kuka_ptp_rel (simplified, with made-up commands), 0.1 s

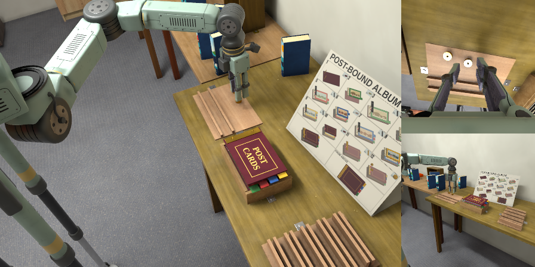R joints -46 98 95 92 82 86 -42, 773 -4 55, -1 0 -100, -6 -100 0, 36. Torso joints 592. Camera 281 -781 817, 28 65 -71, 84 -53 -15

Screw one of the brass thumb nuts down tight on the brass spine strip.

PTP_REL {A1 -0.01, A2 -0.46, A3 0.54, A4 0.07, A5 0.49, A6 -0.54, A7 -0.04}
